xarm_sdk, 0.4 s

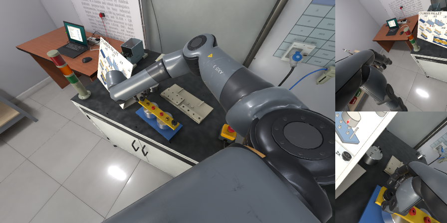R 623 -138 123, 0 -1 -100, 29 -96 1, 40, tips 17 18 124, 26 75 125, 6 75 124, -13 40 66. L 429 392 552, 0 0 -100, -100 0 0, 96, tips 17 13 122, 29 -106 123, 6 -107 125, -18 -107 121. Base. Head -28 54. Camera 114 -35 669, 51 -28 -81, -48 -88 0
right.set_servo_cartesian([622.8, -138.3, 123.3, 179.4, 0.4, 17.1])
right.set_gripper_position(359)
right.move_thumb(16.9, 18.0, 123.7)
right.move_index(26.1, 75.0, 124.8)
right.move_middle(5.6, 75.0, 124.4)
right.move_ring(-13.1, 40.2, 66.3)
left.set_servo_cartesian([428.7, 391.6, 552.1, -180.0, 0.0, -90.0])
left.set_gripper_position(850)
left.move_thumb(16.9, 12.7, 121.9)
left.move_index(29.1, -106.0, 123.5)
left.move_middle(5.6, -106.9, 124.6)
left.move_ring(-18.0, -107.0, 121.0)
base.move(0.0, 0.0, 0.0)
head.move(-28.4, 54.3)

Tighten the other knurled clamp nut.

right.set_servo_cartesian([621.5, -137.1, 122.8, 180.4, 0.6, 58.9])
right.set_gripper_position(357)
right.move_thumb(17.3, 17.8, 123.6)
right.move_index(26.2, 74.9, 124.8)
right.move_middle(5.6, 75.5, 124.4)
right.move_ring(-13.2, 40.2, 66.4)
left.set_servo_cartesian([429.1, 392.0, 552.3, -180.0, 0.0, -90.0])
base.move(-0.1, 0.0, 0.0)
